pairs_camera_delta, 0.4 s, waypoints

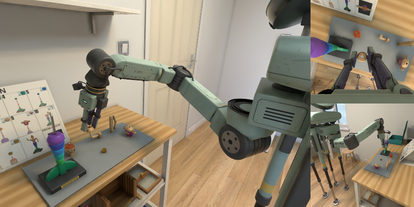R -247 77 661, -34 81 48, 39 -34 86, 28. Base. Camera 498, 5 -92 -39

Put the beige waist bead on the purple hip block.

position x=-31 y=-77 z=-133 rotation rx=+1.6 ry=-1.3 rz=+3.4 grip=-10 | base forward=+0 left=+0 turn_left=+0.0
